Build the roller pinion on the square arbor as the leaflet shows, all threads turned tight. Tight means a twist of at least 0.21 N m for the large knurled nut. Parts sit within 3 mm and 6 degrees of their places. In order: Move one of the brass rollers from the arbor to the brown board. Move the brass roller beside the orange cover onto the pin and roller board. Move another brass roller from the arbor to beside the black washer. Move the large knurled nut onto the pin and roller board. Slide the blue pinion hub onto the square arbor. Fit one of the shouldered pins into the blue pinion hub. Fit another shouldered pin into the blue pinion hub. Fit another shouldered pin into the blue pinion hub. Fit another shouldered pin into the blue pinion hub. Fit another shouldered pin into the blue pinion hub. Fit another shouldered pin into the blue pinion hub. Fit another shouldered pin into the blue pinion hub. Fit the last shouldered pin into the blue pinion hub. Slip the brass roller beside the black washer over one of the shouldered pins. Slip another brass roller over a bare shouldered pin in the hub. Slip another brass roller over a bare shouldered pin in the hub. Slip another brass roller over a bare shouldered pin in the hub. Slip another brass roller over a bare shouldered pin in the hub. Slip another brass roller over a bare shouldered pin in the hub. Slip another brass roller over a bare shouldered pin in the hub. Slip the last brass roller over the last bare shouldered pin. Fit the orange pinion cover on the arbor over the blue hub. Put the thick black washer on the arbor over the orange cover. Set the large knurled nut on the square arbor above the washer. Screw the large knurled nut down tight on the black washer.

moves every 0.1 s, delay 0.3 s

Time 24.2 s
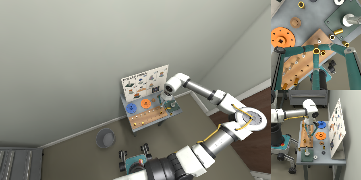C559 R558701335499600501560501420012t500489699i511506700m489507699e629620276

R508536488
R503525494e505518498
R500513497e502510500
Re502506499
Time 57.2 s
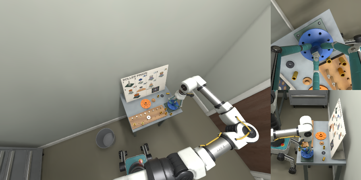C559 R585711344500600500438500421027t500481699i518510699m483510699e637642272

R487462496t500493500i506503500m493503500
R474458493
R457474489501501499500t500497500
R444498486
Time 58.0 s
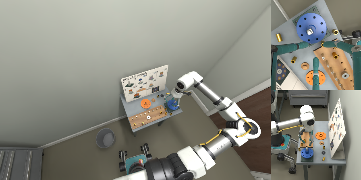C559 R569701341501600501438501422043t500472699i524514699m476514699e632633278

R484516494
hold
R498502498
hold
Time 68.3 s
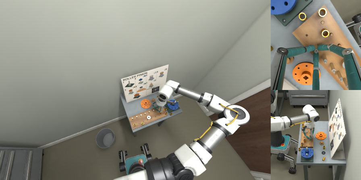C559 R548718334500600500427500432007t500491700i508505700m490506700e623628289

R507469503e507500491
R519457508e511503486
R533453514
R546456520
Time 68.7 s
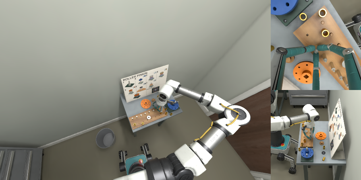C559 R549714334500600500427500432006t500491699i508505700m491506699e624627288

R555461523
R559466525
R562472526
R563479527
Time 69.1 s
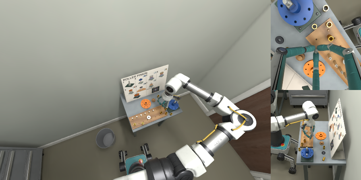C559 R561700340500600500427500432006t500492699i508505700m491506699e629629282

R558497524e508514492
R547520519e508518493
R531536512e506520497
R516539506
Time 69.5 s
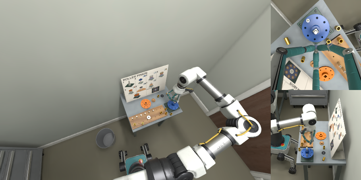C559 R581693350499600500427499432006t500492699i508505700m491506699e633632277

R506530502
hold
hold
hold
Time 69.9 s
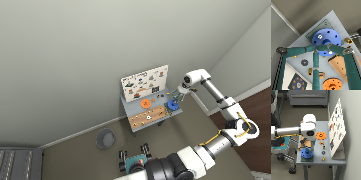C559 R589705353500600500427500432006t500492699i508505700m491506699e634637275

R499499499
hold
R499499499
R499501499
R498502499
R498504499
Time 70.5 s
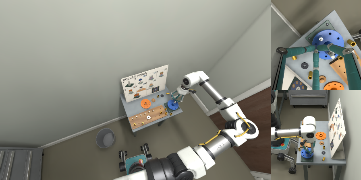C559 R589707353500600500427500432006t500492699i508505700m491506699e634638275

R498505499
R499506499i489494496m510493496
R500507499
R500505499
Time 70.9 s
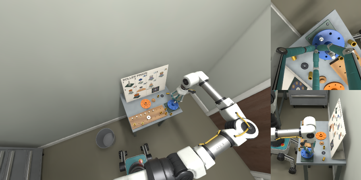C559 R589708353500600500427500432006t500492699i508505700m491506699e634638276

hold
R499500498t500507497i490495496m509494496
Rt500506498i492496497m507495497
hold
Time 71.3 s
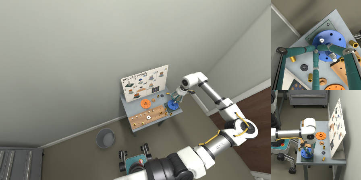C559 R589710353500600500427500432006t500492699i508505700m491505699e634639276

R499499499
Rt500504499i494497498m506496498
Rt500501499i498499499m502499499
R499498499t500499500i501500500m499500500
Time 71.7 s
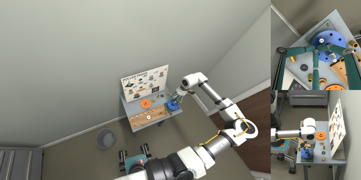C559 R589710353500600500427500432007t500491699i508505700m490505699e634639276

Rt500499500i501501500m499501500
R499495499t500498500i502501500m498501500
R499488499500499500500t500498500i502501500m498501500
R499477499500496500500t500494500i505503500m496503500
R497460498500488500500i504502500m497502500
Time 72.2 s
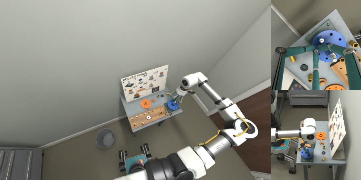C559 R589710353500600500427500432011t500489700i510506700m489506699e634639276

R492448495500480500500
R477450489500471500500
R461461482500466500500
R448484476500461500500e492490510
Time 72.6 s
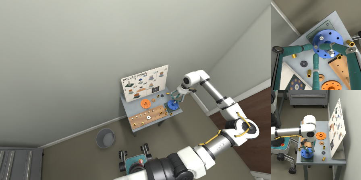C559 R588700353500600500434500425021t500483700i514509700m485509699e634636276

R442503473500459500500e492493511
R439518472500457500500e490496515
R439524472500457500500e488495517
R438526472499457500500e485494521
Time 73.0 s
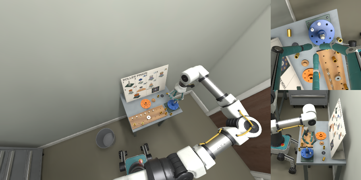C559 R575692347500600500469500405021t500483700i514509700m485509699e631631279

R439527472499459501500
R441527473500463501500
R445527474500469501500
R457525479500477501500
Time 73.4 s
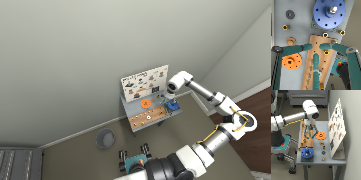C559 R555701338501600500517500401021t500483700i514509700m485509699e626628285

R471522486500485501500
R485514492
hold
hold
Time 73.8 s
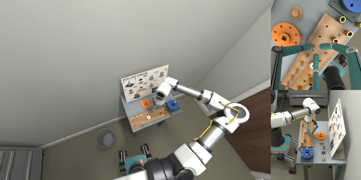C559 R541709331501600500545500411021t500483700i514509700m485509699e619624292

hold
R499499499
hold
R499503499
R499509498
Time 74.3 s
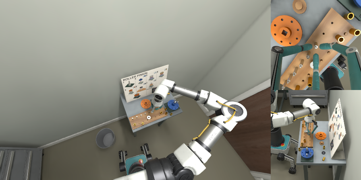C559 R539711330500600500547500412021t500483700i514509700m485509699e619624293

R499515498
R499518498e502511503
R499515498
hold
R499503498500500500500
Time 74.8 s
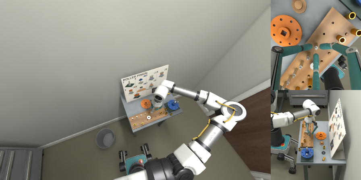C559 R539714330500600500547500412021t500483700i514509700m485509699e618625294

hold
R499499499
hold
Rt500503500i497498500m502499500
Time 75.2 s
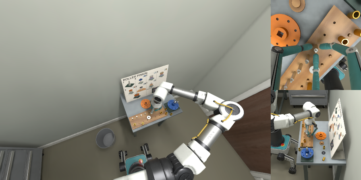C559 R539718330500600500547500412021t500483700i514509700m485509699e618627295

Rt500505500i495497500m504497500
Rt500505500i495497500
Rt500505500i495497500m504497500
Rt500505500i495497500m504498500
Rt500501500i499499500m505498500
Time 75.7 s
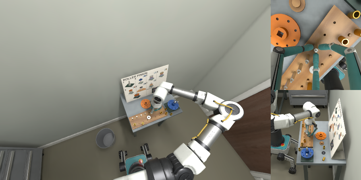C559 R539718330500600500547500412012t500488700i510506700m488506699e618627295

Rt500503498i495497497m505498498
Rt500507497i489493495m509495496
R500497499t500508497i489494495m508495496
R501488499t500506498i492496497m506496497
